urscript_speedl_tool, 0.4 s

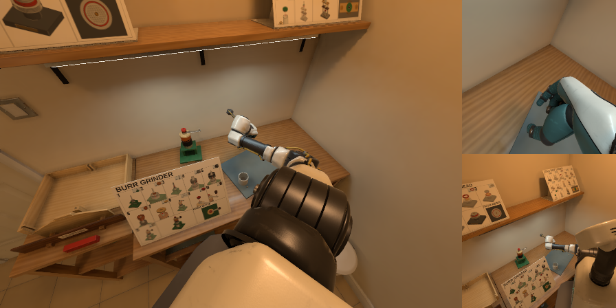R 81 616 678, -18 96 23, 78 0 63, 22, tips 15 21 124, 15 73 125, 6 43 74, -10 41 66, -21 39 60. Base. Head -55 49. Camera 772, 0 75 66, 100 0 0

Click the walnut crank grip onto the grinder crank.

speedl(in_tool([-0.179, 0.145, 0.026, -0.22, 0.17, 0.62]), a=5)
rq_move(195)
set_thumb([0.000, 0.000, 0.000])
set_index([0.000, 0.000, 0.000])
set_middle([0.000, 0.000, 0.000])
set_ring([0.000, 0.000, 0.000])
set_little([0.000, 0.000, 0.000])
set_base([0.000, 0.000, 0.000])
set_head([0.00, 0.00])
